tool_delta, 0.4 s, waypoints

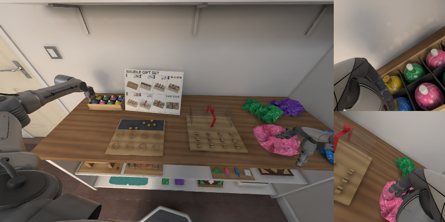R 491 415 232, 0 100 0, 24 0 97, 104, tips 9 -10 133, 25 112 135, 6 113 135, -11 113 131. L -567 506 693, 0 100 1, 6 1 -100, 0, tips 19 -43 121, 20 -57 121, 7 -47 74, -11 -45 66. Base. Head 14 42. Camera 1374, 0 67 74, 100 0 0

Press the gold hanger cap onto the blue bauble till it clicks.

R501500500500500500500t500500500i500500500r500500500 L499500504499500500500t501491498i501507498m500499495r500499497 B500500500 E502500
